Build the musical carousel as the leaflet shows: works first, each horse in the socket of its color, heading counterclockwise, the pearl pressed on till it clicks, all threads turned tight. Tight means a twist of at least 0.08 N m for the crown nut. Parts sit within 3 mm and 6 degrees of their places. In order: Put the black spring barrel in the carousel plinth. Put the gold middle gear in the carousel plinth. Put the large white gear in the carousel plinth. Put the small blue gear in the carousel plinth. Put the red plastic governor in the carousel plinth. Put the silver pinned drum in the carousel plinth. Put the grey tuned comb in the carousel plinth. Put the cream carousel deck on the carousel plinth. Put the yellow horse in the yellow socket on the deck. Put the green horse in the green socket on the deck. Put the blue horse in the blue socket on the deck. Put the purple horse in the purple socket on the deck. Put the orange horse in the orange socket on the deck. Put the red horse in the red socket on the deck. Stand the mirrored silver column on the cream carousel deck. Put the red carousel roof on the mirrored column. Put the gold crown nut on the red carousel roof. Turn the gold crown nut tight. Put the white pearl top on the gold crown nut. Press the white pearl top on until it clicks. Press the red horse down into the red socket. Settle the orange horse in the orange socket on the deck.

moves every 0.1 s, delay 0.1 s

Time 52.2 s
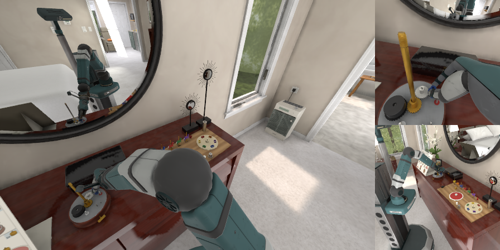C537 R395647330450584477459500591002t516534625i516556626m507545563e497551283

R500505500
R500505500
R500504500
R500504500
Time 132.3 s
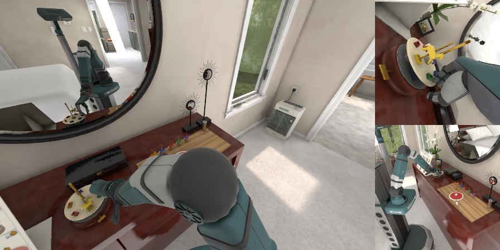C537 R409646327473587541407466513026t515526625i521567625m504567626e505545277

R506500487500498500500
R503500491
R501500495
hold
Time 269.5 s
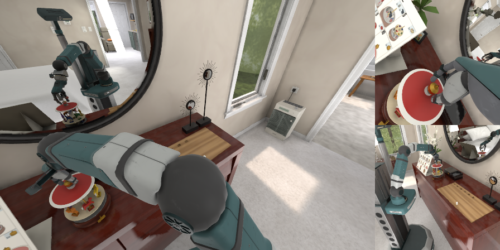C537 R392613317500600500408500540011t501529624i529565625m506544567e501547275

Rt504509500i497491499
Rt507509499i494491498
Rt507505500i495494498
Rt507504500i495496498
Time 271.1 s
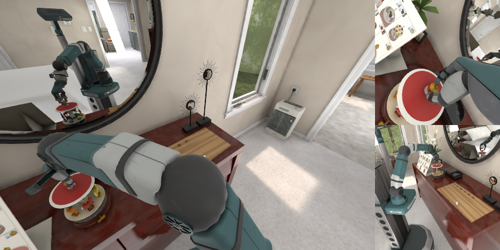C537 R392613317500600500408500540016t516526624i515568625m506545569e501547275

Rt484505500i515495500
Rt486508500i514492500
Rt493509500i506492500
Rt502509500i499492499
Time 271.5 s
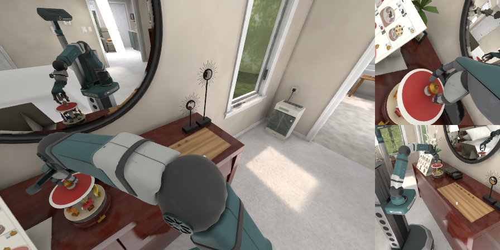C537 R392613317500600500408500540009t499530624i531563625m506545569e501547275

Rt507510500i495491499
Rt508506500i495493498
Rt507504500i496495499
Rt507503499i495496498
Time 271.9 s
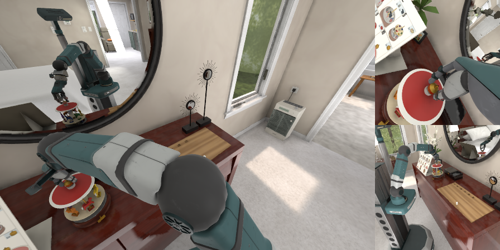C537 R392613317500600500408500540001t501535624i529558625m506545569e501547275

Rt509503499i495496498
Rt510504499i494496498
Rt510504499i493496498
Rt511505498i493495497
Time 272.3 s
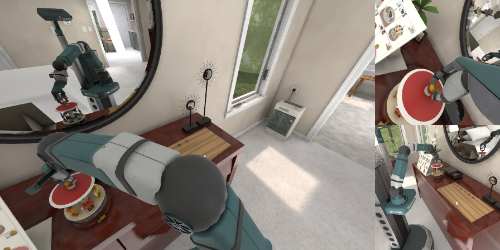C537 R392613317500600500408500540007t505531624i524562626m506545569e501547275

Rt510506498i493494498
Rt509507498
Rt505500500i497500500
Rt503497500i499502500
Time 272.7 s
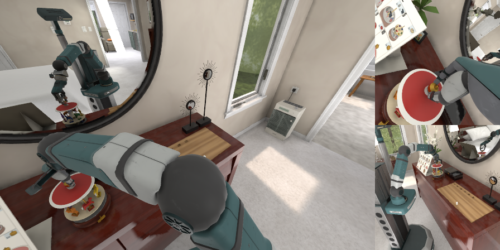C537 R392613317500600500408500540011t513529625i516565626m506545569e501547275

Rt501495500i499504500
Rt498496499i502503499
Rt491499500i508501500
Rt485504500i513496500
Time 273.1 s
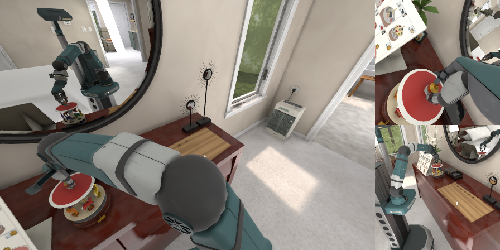C537 R392613317500600500408500540017t515525624i516568625m506545569e501547275

R500501500t484508500i514493500
Rt490509500i509492500
Rt499509500i502492499
Rt506509499i497491498
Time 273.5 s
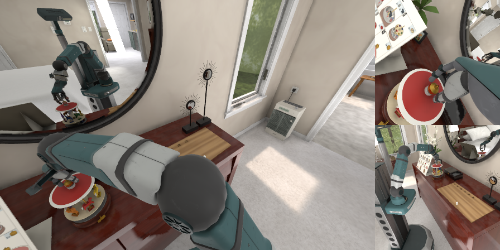C537 R392613317500600500408500540007t498531625i531562626m506545569e500547275

Rt508509499i495491498
Rt507505500i495495499
Rt507504500
Rt508503499i495496498
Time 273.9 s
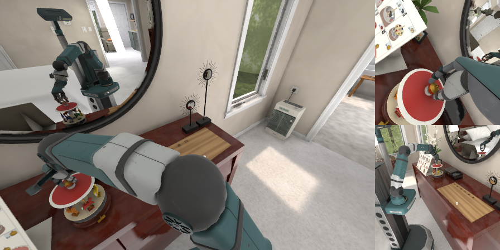C537 R392613317500600500408500540001t501535624i529558625m506545569e500547275

Rt509503499i494496498
Rt510504498i493496497
R501499500t511505498i493496497
Rt511506498i494494498
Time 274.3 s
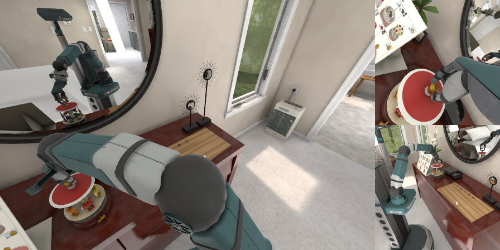C537 R392613317500600500408500540008t506530625i522563626m506545569e501547275

Rt510507498i496493498
hold
Rt503498500i498501500
Rt502495500i498504500
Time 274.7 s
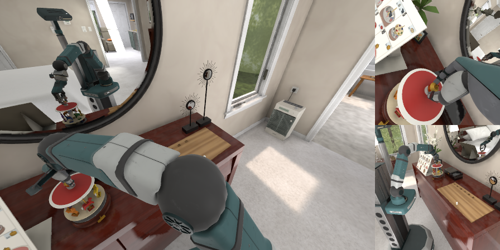C537 R392613317500600500408500540011t515529624i516565626m506545569e501547275

Rt500495500
Rt495497500i505502500
Rt488502500i512498500
Rt484507500i515494500
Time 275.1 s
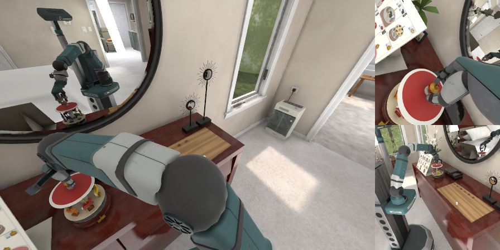C537 R392613317500600500408500540017t513524625i517569626m506545569e501546275

Rt487509499i512492499
Rt495509500i505492499
Rt503509499i498492498
Rt507509499i495491498
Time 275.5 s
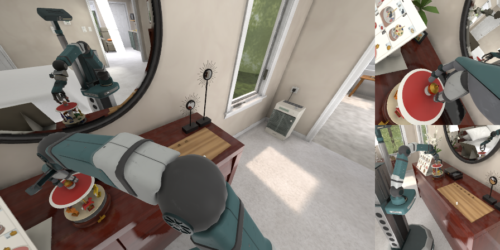C537 R392613317500600500408500540004t499533624i531560625m506545569e501547275

Rt507505500i495494499
R500500500t507504500
Rt507503500i495496499
Rt509503499i495496498
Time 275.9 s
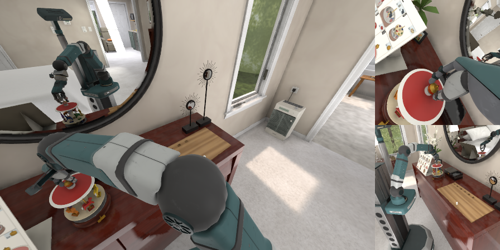C537 R392613317500600500408500540002t502534625i528559625m506545569e501547275

Rt510503499i494497498
Rt511504498i493496497
Rt511505498i493495498
Rt510507498i493494498
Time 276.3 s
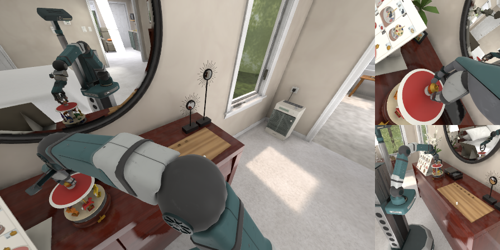C537 R392613317500600500408500540008t507531625i523563626m506545569e501547275

Rt508508498
Rt504500500i497500500
Rt502497500i499503500
Rt501495500i500504500
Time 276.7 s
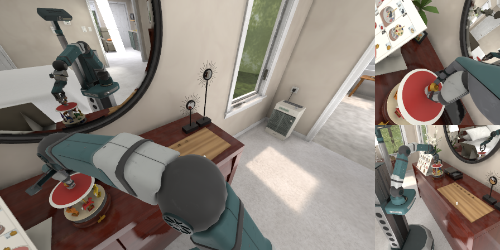C537 R392613317500600500408500540012t515528625i515566626m506545569e501547275

Rt497496499i503503499
Rt490500500i509500500
Rt484505500i514495500
Rt485508500i514492500
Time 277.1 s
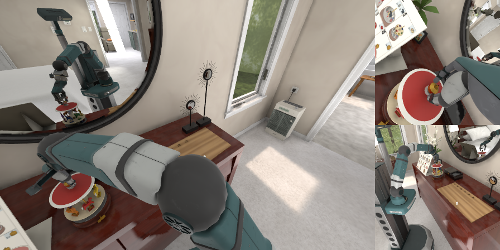C537 R392613317500600500408500540017t512524624i518569625m506545569e501547275

Rt492509499i508492499
Rt500509500i500492499
Rt506509499i495491498
Rt507508499i495492498
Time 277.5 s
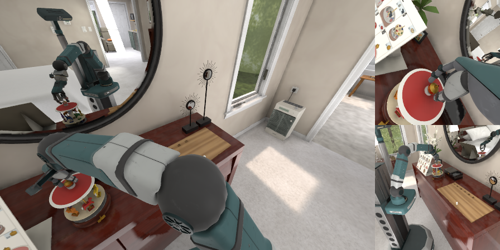C537 R392613317500600500408500540002t500535624i530559625m506545569e501547275

Rt507504500i496495499
Rt507503500i495496499
Rt509503499i495496498
Rt510503499i494496498
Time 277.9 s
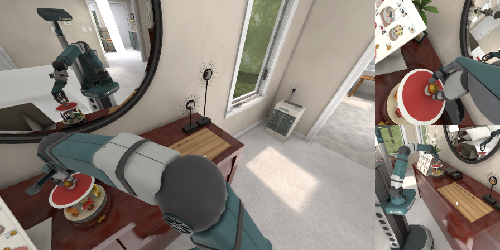C537 R392613317500600500408500540002t502534624i528559625m506545569e501547275

Rt510504499i493496498
Rt511505499i493496498
Rt510506498i493494498
Rt509507498
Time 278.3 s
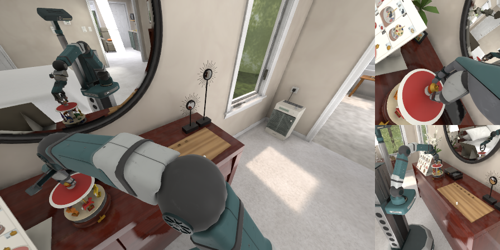C537 R392613317500600500408500540010t509530625i519564626m506545569e501547275

Rt507508498
Rt503498500i499502500
Rt502495500i499504500
Rt499495499i500504499
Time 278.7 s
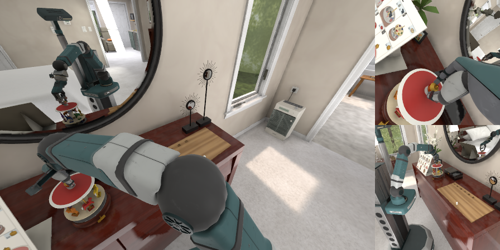C537 R392613317500600500408500540013t515528625i515566626m506545569e501547275

Rt493498499i506501499
Rt486503500i512497500
Rt484507500i515493500
Rt489509500i511492500
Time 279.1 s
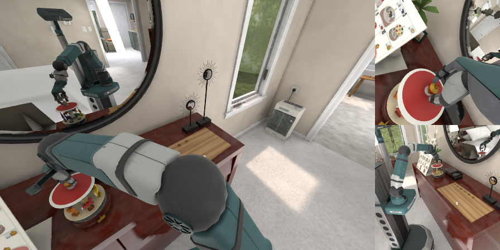C537 R392613317500600500408500540015t506526624i524567625m506545569e501547275

Rt497509499i504492499
Rt504509500i497492499
Rt507509499i495491498
Rt507505500i495494499
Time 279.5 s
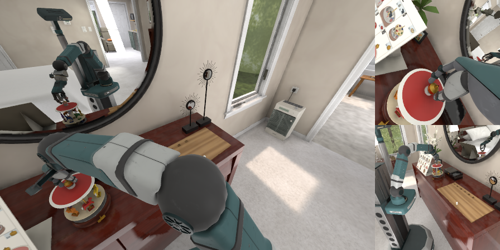C537 R392613317500600500408500540002t500535624i530558625m506545569e501547275

Rt507504500i496495499
Rt508503499i495496498
Rt509503499i494496498
Rt510504499i493496498
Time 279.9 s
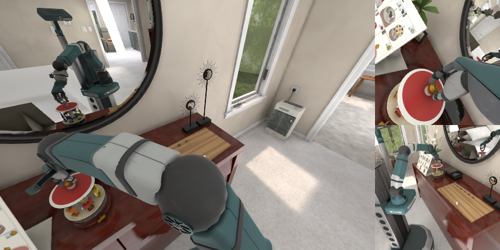C537 R392613317500600500408500540004t503533624i527560626m506545569e501547275

Rt511505499i493496498
Rt510506498i493495497
Rt510507498
Ri497492498
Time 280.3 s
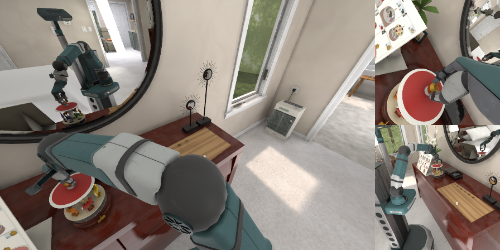C537 R392613317500600500408500540010t511530625i518565625m506545569e501547275

Rt504499500i498501500
Rt502496500i498503500
R500500500t501495500i499504500
Rt496497500i504502500
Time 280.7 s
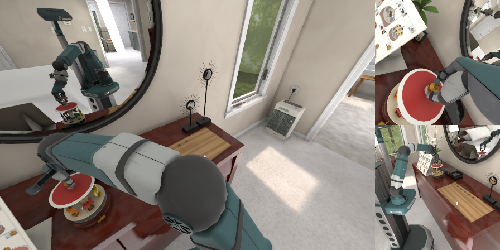C537 R392613317500600500408500540014t515527625i515567625m506545569e501547275

Rt489500500i510499500
Rt484505500i515495500
Rt485508499i513493499
Rt493509499i506492499
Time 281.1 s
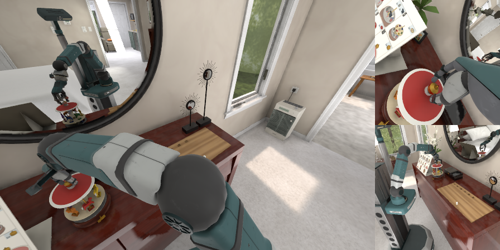C537 R392613317500600500408500540013t503527625i527566626m506545569e500547275

Rt502509499i499491499
Rt507509500i495491499
Rt508506500
Ri496495498
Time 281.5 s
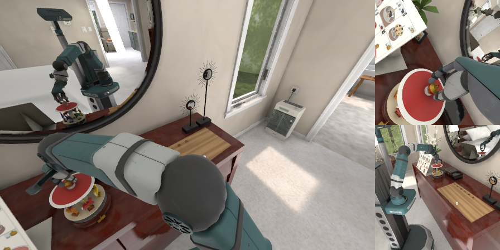C537 R392613318500600500408500540002t500535624i529558625m506545569e500547275

Rt508504499i496496498
Rt508503499i494496498
Rt510503499i494497498
Rt511504499i493496498
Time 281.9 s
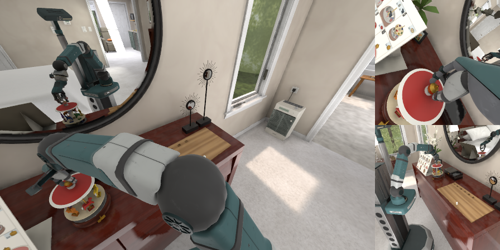C537 R392613317500600500408500540005t503532624i526561626m506545569e500547275

R501500500t511505499i493495498
Rt510506498i493494498
Rt509508498
Rt505500500i498500500
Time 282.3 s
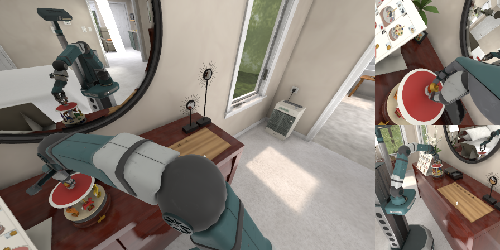C537 R392613317500600500408500540011t512529625i516565626m506545569e501547275

Rt503497500i499502500
Rt501495500i499504500
Rt498496499i501503499
Rt491499499i507501499
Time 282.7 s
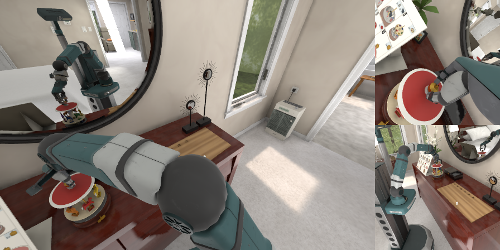C537 R392613317500600500408500540016t516526625i515568626m506545569e501547275

Rt485504500i513496500
R500500500t484508500i515493500
Rt490509500i510492500
Rt499509499i502492499
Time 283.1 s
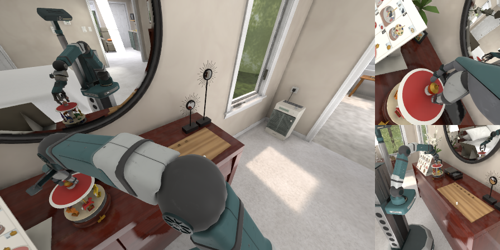C537 R392613317500600500408500540013t502528625i527565625m506545569e501547275

Rt505509499i496491498
Rt507508499i494491498
Rt507504500i496495499
Rt508503500i496496499
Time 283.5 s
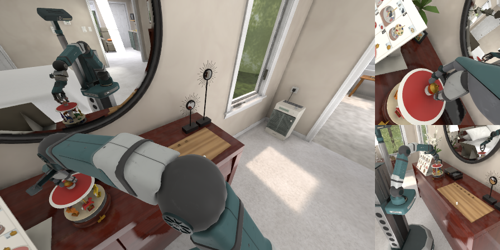C537 R392613317500600500408500540001t500536624i528558625m506545569e500547275

Ri495496498
Rt509503499i494496498
Rt510504499i493496498
Rt511504499i493495498
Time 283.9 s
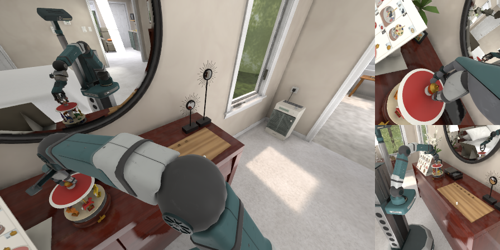C537 R392613317500600500408500540006t504532624i524562626m506545569e501547275

Rt511506498i494494498
Rt510507498i495493498
hold
Rt504499500i498501500
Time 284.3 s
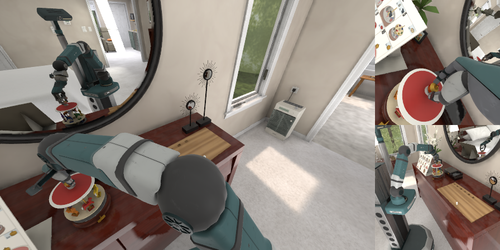C537 R392613317500600500408500540011t512529625i517565626m506545569e501547275

Rt502496499i499504499
Rt500496499i500504499
Rt494497500i505502500
Rt488501500i512498500
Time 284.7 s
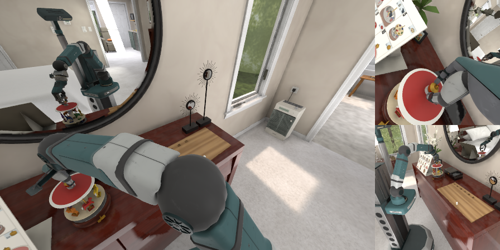C537 R392613317500600500408500540016t515525624i515568625m506545569e501547275

Rt484506500i515494500
Rt488509500i512492500
Rt495509500i505492499
Rt503509500i498491499
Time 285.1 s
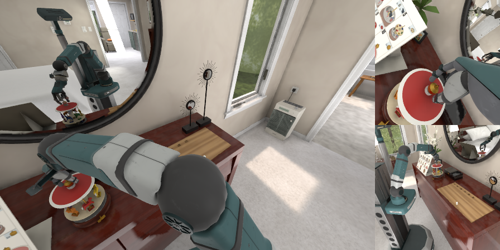C537 R392613317500600500408500540008t499531624i531563625m506545569e501547275

Rt507509499i495491498
Rt507505500i495494499
Rt507504500
Rt507504499i495496498
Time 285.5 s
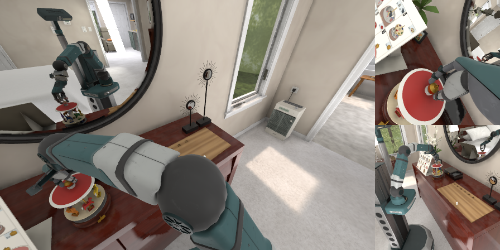C537 R392613317500600500408500540002t501535624i529558625m506545569e501547275

Rt509504499i495496498
Rt510504499i493497498
Rt511504499i493496498
Rt511505498i493495498
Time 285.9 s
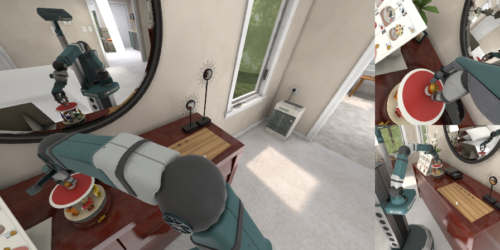C537 R392613317500600500408500540006t505532625i525561626m506545569e501547275

Rt510506498i494494498
Rt508508498
Rt504500500i497500500
Rt503497500i499503500
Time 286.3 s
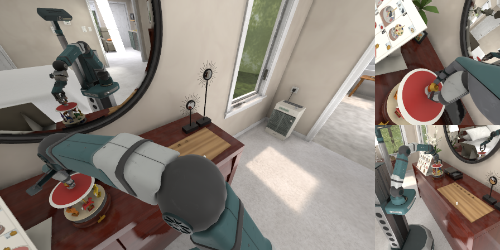C537 R392613317500600500408500540011t514529625i516565626m506545569e501547275

Rt501495499i499504499
Rt497496499i503503499
Rt490499500i509500500
Rt485505500i514496500
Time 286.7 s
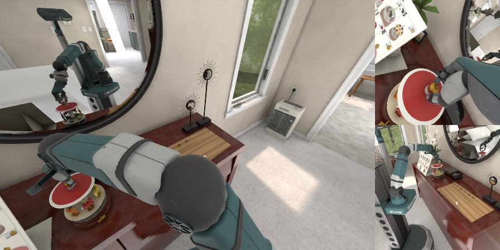C537 R392613317500600500408500540017t514524624i516569625m506545569e501547275

Rt485508500i514492500
Rt492509500i508492500
Rt499509500i500492499
Rt506510499i495491498
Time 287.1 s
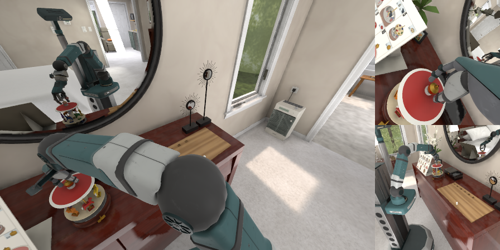C537 R392613317500600500408500540008t499531624i531562625m506545569e501547275

Rt507509499i494492498
Rt507504500i496495499
R500500500t508503500i496495499
Rt509503499i495496498
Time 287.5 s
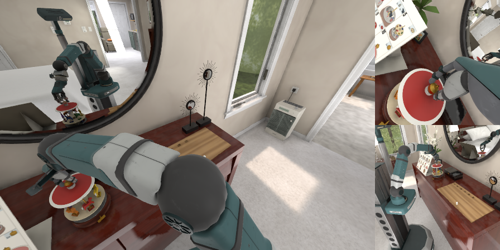C537 R392613317500600500408500540002t501535624i528559625m506545569e500547275

Rt510504499i494496498
Rt510504498i493496497
Rt511505498i493495497
Rt511506498i494494498
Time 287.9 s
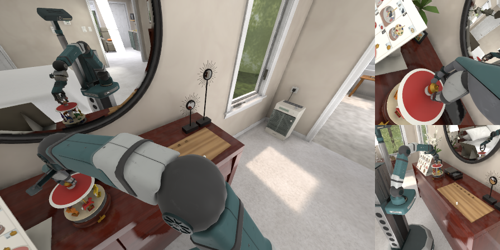C537 R392613317500600500408500540009t507530624i522563625m506545569e500547275

Rt509507498i495493498
Rt507508498
Rt503498500i498502500
Rt502495500i500504500
